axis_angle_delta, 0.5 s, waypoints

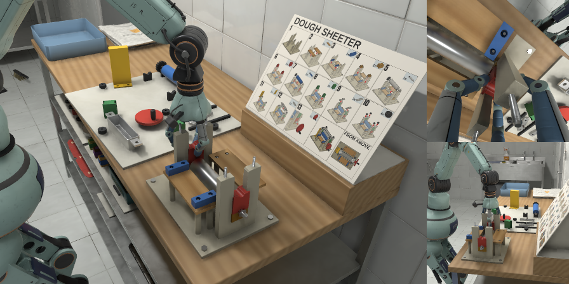R 397 -298 121, 1 -1 -100, -5 100 -1, 33, tips 0 -25 147, 21 13 146, -20 12 146. Base. Camera 13 -978 660, 46 69 -56, 84 -54 2

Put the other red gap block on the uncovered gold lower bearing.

position: 0.0 0.0 -0.6; rotation: -0.62 -0.76 0.20 0.1; gripper: 1.8; thumb: 0.0 0.2 0.0; index: -0.1 -0.1 0.0; middle: 0.0 -0.1 0.0
base: 0.0 0.0 0.0
